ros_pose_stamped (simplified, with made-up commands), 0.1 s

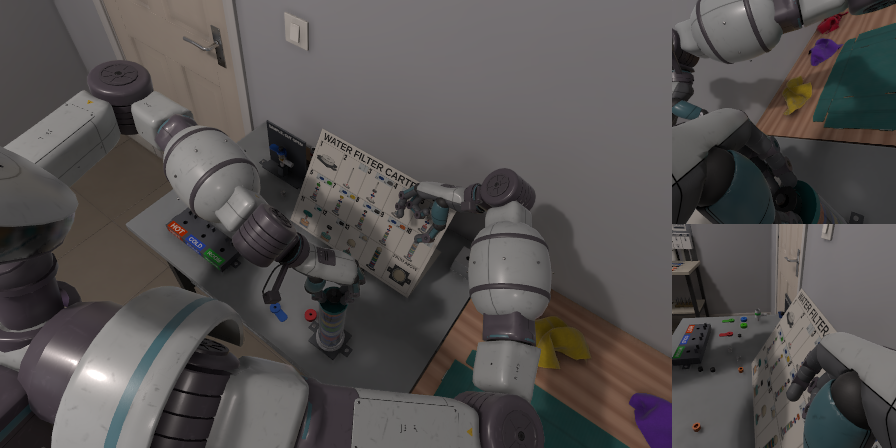R 615 -419 244, -33 33 -88, 71 71 0, 39, tips 22 17 145, 22 98 146, 9 54 93. L 372 -304 257, 4 -2 -100, -45 89 -4, 27, tips 22 -34 154, 34 -80 155, 9 -83 155. Base. Camera -24 -402 1063, 57 15 -81, 31 -95 4
right_pose: {position: {x: 0.6148, y: -0.4187, z: 0.2444}, orientation: {x: -0.370, y: -0.897, z: -0.093, w: 0.223}}
right_gripper: {position: 0.0389}
right_thumb: {thumb_x: 0.0222, thumb_y: 0.0171, thumb_z: 0.1451}
right_index: {index_x: 0.0222, index_y: 0.0984, index_z: 0.1458}
right_middle: {middle_x: 0.0088, middle_y: 0.0545, middle_z: 0.0927}
left_pose: {position: {x: 0.3717, y: -0.3042, z: 0.2574}, orientation: {x: -0.232, y: 0.972, z: -0.016, w: 0.014}}
left_gripper: {position: 0.0275}
left_thumb: {thumb_x: 0.0216, thumb_y: -0.0338, thumb_z: 0.1538}
left_index: {index_x: 0.0339, index_y: -0.0801, index_z: 0.1551}
left_middle: {middle_x: 0.0086, middle_y: -0.0831, middle_z: 0.1550}
base: {forward: 0.0000, left: 0.0000, turn_left: 0.000}

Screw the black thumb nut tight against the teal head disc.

right_pose: {position: {x: 0.6144, y: -0.4200, z: 0.2437}, orientation: {x: -0.370, y: -0.897, z: -0.093, w: 0.223}}
right_gripper: {position: 0.0390}
right_thumb: {thumb_x: 0.0221, thumb_y: 0.0170, thumb_z: 0.1451}
right_index: {index_x: 0.0222, index_y: 0.0986, index_z: 0.1459}
right_middle: {middle_x: 0.0088, middle_y: 0.0546, middle_z: 0.0923}
left_pose: {position: {x: 0.3723, y: -0.3040, z: 0.2574}, orientation: {x: -0.058, y: 0.998, z: -0.020, w: 0.002}}
left_gripper: {position: 0.0107}
left_thumb: {thumb_x: 0.0221, thumb_y: -0.0434, thumb_z: 0.1513}
left_index: {index_x: 0.0329, index_y: -0.0767, index_z: 0.1535}
left_middle: {middle_x: 0.0086, middle_y: -0.0771, middle_z: 0.1530}
